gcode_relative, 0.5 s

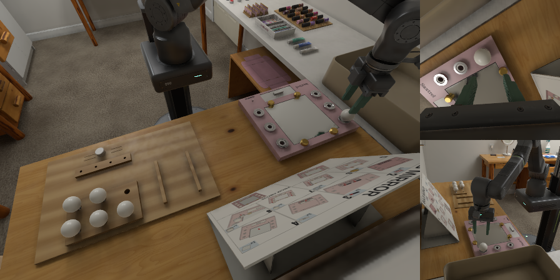R 596 407 124, 0 0 -100, 92 -40 0, 48. Base. Camera 858 -136 553, -56 19 -81, 36 93 -3

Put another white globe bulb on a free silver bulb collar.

G91 G1 X6.6 Y-132.0 Z20.8 A-0.1 B-0.1 C34.4 S48.2
